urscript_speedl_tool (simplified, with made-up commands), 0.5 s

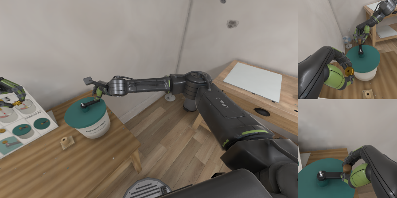R -280 387 396, -62 78 -8, -30 -15 94, 14, tips 16 33 123, 24 60 125, 7 64 125, -10 43 56, -22 42 51. L -502 287 266, 39 92 -10, -53 13 -84, 21, tips 15 -30 124, 23 -65 126, 6 -66 126, -10 -43 56, -22 -42 51. Base. Camera 620, 0 71 70, 100 0 0

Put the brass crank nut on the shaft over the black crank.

right: speedl(in_tool([0.000, 0.000, 0.000, 0.00, 0.00, 0.00]), a=5)
right: rq_move(255)
right: set_thumb([0.000, 0.000, 0.000])
right: set_index([0.000, 0.000, 0.000])
right: set_middle([0.000, 0.000, 0.000])
right: set_ring([0.000, 0.000, 0.000])
right: set_little([0.000, 0.000, 0.000])
left: speedl(in_tool([0.010, -0.048, 0.039, 0.02, -0.16, -0.17]), a=5)
left: rq_move(240)
left: set_thumb([0.002, 0.000, 0.001])
left: set_index([0.000, 0.000, 0.000])
left: set_middle([0.000, 0.000, 0.000])
left: set_ring([0.000, 0.000, 0.000])
left: set_little([0.000, 0.000, 0.000])
set_base([0.000, 0.000, 0.000])
